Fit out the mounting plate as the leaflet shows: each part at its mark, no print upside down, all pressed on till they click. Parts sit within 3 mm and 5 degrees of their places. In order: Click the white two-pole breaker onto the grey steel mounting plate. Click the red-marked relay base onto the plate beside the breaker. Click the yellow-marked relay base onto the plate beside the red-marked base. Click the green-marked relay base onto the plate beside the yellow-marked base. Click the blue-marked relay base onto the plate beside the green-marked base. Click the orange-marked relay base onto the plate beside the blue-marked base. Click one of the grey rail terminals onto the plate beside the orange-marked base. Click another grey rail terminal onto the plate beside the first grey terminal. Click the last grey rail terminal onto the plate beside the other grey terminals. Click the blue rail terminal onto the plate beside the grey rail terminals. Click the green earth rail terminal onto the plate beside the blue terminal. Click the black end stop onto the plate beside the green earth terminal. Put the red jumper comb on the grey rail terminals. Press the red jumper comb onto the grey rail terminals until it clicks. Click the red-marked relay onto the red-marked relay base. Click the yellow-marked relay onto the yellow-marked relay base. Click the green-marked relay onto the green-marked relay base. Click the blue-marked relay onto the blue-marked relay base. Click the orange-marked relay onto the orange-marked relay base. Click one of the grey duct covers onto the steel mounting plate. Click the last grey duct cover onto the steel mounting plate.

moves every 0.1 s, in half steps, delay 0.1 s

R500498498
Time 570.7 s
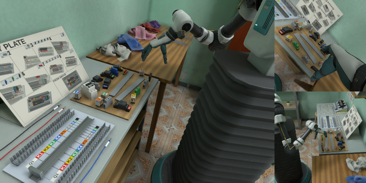C535 R534596462500600500400500507096t515488623i521606624m504606625r487607622l472604602e624573498

R500492498
R500476498e502478504
R498460498e502462502
R498450498e504450500
R500458496e506454497
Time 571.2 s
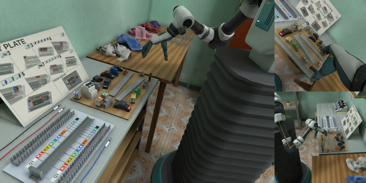C535 R534590462500600500400500507096t515488623i521606624m504606625r487607622l472604602e623569499

R500472496e506466499
Re506482501
hold
hold
hold
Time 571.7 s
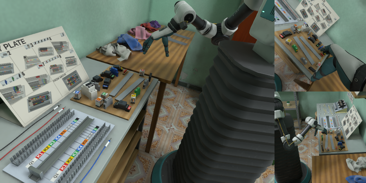C535 R534586462500600500400500507096t515488623i521606624m504606625r487607622l472604602e624563497

hold
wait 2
R501496494498500500500
R499496488494502501500
R500496480488504503500
R501498472482506502500
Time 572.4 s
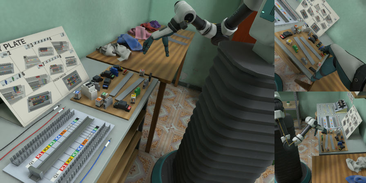C535 R534586461500600498400500508096t515488623i521606624m504606625r487607622l472604602e624563497

R502496466475508503500
R502494462471510503500
R503492456466510502500
R504488450462512501500
R504484446456516501500
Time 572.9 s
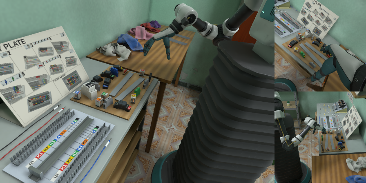C535 R534585452497597476401500515096t515488623i521606624m504606625r487607622l472604602e626564496

R505480442450518500500
R505474442444520497500
R507468442438522495500
R506460446434524492500
R504454450429526490500
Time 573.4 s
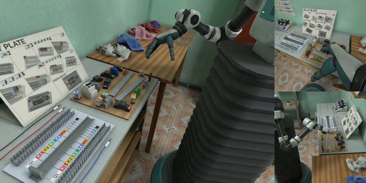C535 R535579437490577436405512528096t515488623i521606624m504606625r487607622l472604602e631565494

R503448456425528487500
R502444464421530483500
R499440476416532480500
R495438487410534475500
R494440501407534471500
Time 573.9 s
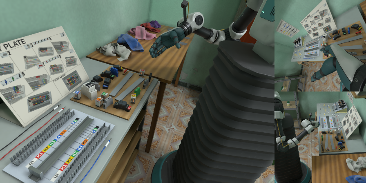C535 R536564426476523406417546533096t515488623i521606624m504606625r487607622l472604602e638566492

R490442515405534469500
R488448531401536466500
R486454547398536464500
R485464561396536463500
R481474576390538463500
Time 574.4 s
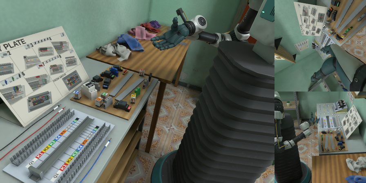C535 R532547433444458428442582497096t515488623i521606624m504606625r487607622l472604602e646566489

R479486592385540464500
R475494610379544468500
R472502621380546474500
R469510627387544481500
R469518623397544484500
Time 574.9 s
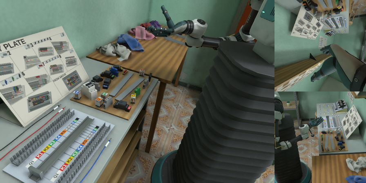C535 R526544462416446510453561436096t515488623i521606624m504606625r487607622l472604602e653566485

R470526613405542487500
R473536606409542489500
R477550594413540490500
R483560579415538488500
R487570563417536486500
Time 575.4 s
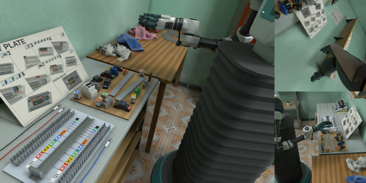C535 R520555494427493568431505427096t515488623i521606624m504606625r487607622l472604602e648569482

R490576547421532485500
R494580532423530483500
R496580518428528481500
R500576502432526482500
R501570490434524480500
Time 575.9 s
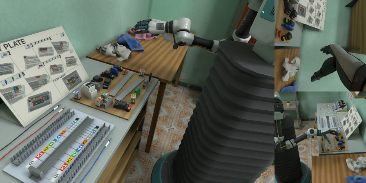C535 R519578506452553569413475458096t515488623i521606624m504606625r487607622l472604602e640573479

R502562482440522481500
R505552476444518479500
R507540475450516480500
R509528473456514481500
R509520473460512481500
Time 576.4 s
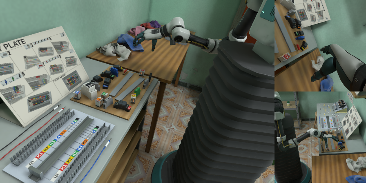C535 R521595501475589538403477489096t515488623i521606624m504606625r487607622l472604602e634574479

R509512475466510484500
R509504479470510484500
R511500479476508485500
R510498483480506485500
R510496485483504488500
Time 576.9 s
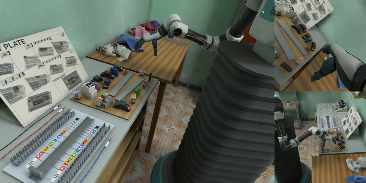C535 R524599494491599511400491503096t515488623i521606624m504606625r487607622l472604602e630572482

R508496487487504490500
R507496489491504493500
R505496493493502495500
hold
hold
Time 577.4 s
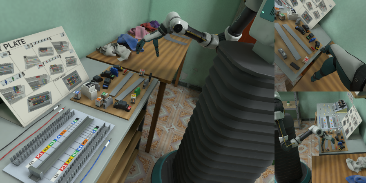C535 R527599491499600500400499507096t515488623i521606624m504606625r487607622l472604602e628571485

hold
hold
R498496496
R498494496
hold
hold
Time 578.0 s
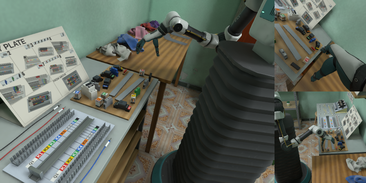C535 R527599491499600500400499507096t515488623i521606624m504606625r487607622l472604602e628571485

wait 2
Ri499500500m500490500r500497501
Ri497500500m500466493r500476499l501488505
Ri495500500m501446471r501442481l505457504
Ri495500500m502453457r502441455l507438480
Rm501475463r503465451l505452456
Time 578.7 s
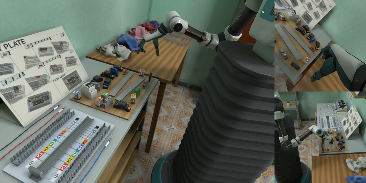C535 R527599491500600500400500507079t515488623i517605624m505558606r488560611l475572608e628571485

Rl503481459
Rm501498493
Rm501500495l500501493
Rr500500498l500501497
Rm500500498r500500498l500500497
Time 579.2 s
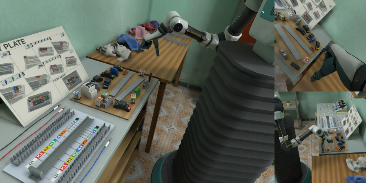C535 R527599491500600500400500507072t515488623i515605624m506543576r490539570l479539562e628571485

Rr500501497
Rr500500498l500500499
Rr500500498
Rr500500499
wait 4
R502498498t500501501i500498501
R508498503500506498500t500512502i500490502
R515498512500514498500t500512501
R531496530500528500500t500511501
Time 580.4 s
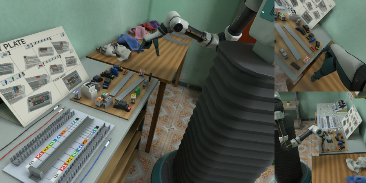C535 R527599491500600500400500508067t515490624i515602625m506543574r490540566l479539559e629571486

R547496546500542500500i500496500
R561498562500556500500t500497500
R568498574500566500500t500510501i501482501m500500497r500501498l500500498
R569498585500574500500t500499499i500499500m500500499r500501500l501500500
R562498592500576498500t500496498m500500501r500500501l500500501
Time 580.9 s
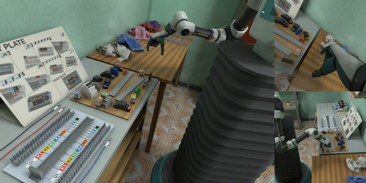C535 R540599504500600499411500546050t515501626i515588626m506543574r490540566l479539559e642561498

R554498601500576498500t500493498l500500501
R546496608502574498500t500500499
R537498613502570498500t500514501i501486500m500500498r500500498l500500499
R529502614500566498500t500502500i500501500m500500499r500500499l501500500
R522514603500552500500m500500501
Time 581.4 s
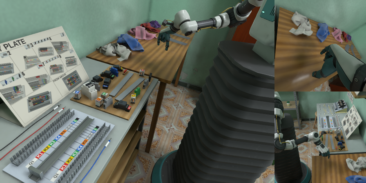C535 R553599531500600499457501590047t515503625i515588626m506543574r490540566l479539559e644538516

R516526584502538500500m500500501r500500501l500500501
R512532556502520498500
R507526529
R505514513
R502504502
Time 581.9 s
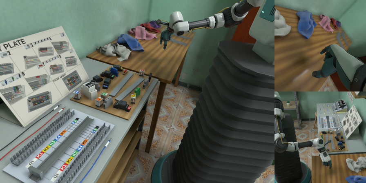C535 R557605550501600499485501599051t515502625i515592626m506543574r490540566l479539560e641542515

hold
hold
hold
B501501503
B503504511
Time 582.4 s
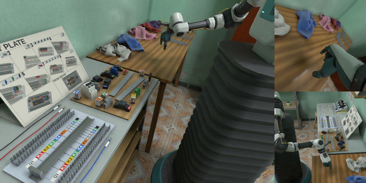C535 R558606551501600500484500599051t515502625i515592626m506543574r490540566l479539560e641542514

B507508523
B510512535
B513516545
R495498495500500500500 B516520554
B518523563
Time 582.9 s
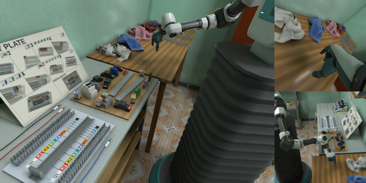C535 R538606538500600500474500597051t515502625i515592626m506543574r490540566l479539560e625543510

B519525570
B520527575
B521528576
R500496498 B521528576
B521527575
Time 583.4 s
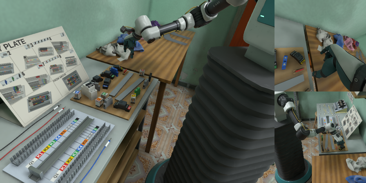C535 R494606496500600500450500586051t515502625i515592626m506543574r490540566l479539560e585542493

B520526572
B518524565
B516521559
B514517550
B511514539
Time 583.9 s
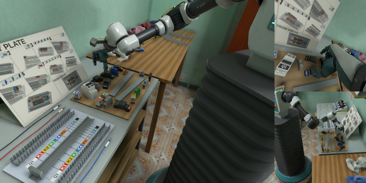C535 R463606445501600500429500570051t515502625i515592626m506543574r490540566l479539560e552542465

B508510528
B504506517
hold
hold
hold
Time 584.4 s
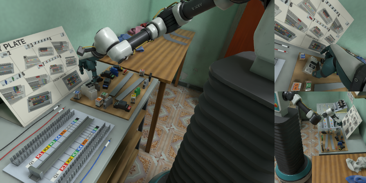C535 R456606425501600500423500563051t515502625i515592626m506543574r490540566l479539560e542542454

hold
hold
R499518490t500502500i500498500
R500540486t500511500i500490500
R499552488i500490500
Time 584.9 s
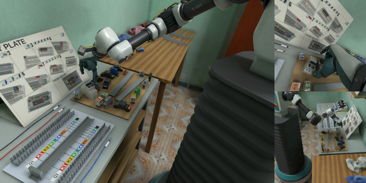C535 R456607425500600500423500564051t515502625i515592626m506543574r490540566l479539560e543544453

R499546494t500510500i500490500
R500536496t500509500i500490500
R502524496t500509500i500488500
R502510498t500509500i500488500
Rt500498499i500497499
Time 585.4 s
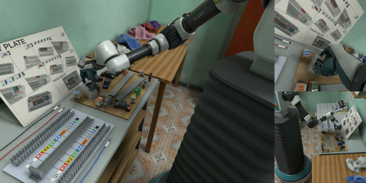C535 R456619424501600500423501564027t515518625i515575626m506543574r490540566l479539560e548557443

Rt500505499i501491498m500500499r500500499l500500499
R502500498t501513497i502484496m500500497r500500497l501500497
Rt501519496i502481495
Ri502482496m500500497r500500497l501501497
Rt501519496i502481495m500500497r500500497l501500497
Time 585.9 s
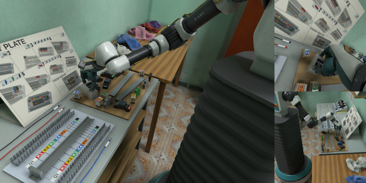C535 R456619424500600500423500564025t515518624i515573625m506543572r490540564l479539557e548557443

R500490498m500500497l500500498
R500480498m500500497r500500497l500500498
R498460496
R499442490502498502500m500500497r500500497l500501498
R497436475
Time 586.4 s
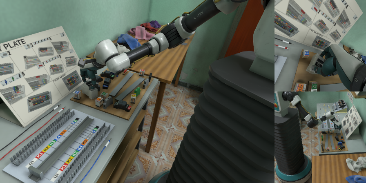C535 R456616424501600500423501564025t515518624i514572625m506543567r491540560l479540554e547555445

R495446455500496500500i503481496m500500497r499501498l500501498
R490466428498494500500
R487484404500492500500
R486494383500490500500m500501499r500501499l500501499
R485496373500488500500
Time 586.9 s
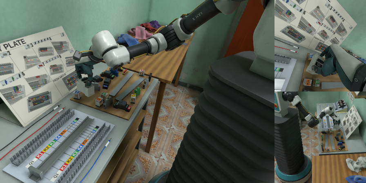C535 R454606411499600500420500560025t515518624i514573625m507543564r490541557l478541552e544560437

R483496371500488500500
R483496373500490500500r500502499
R483496373500490500500
R485496373500490500500
R485496375498488502500
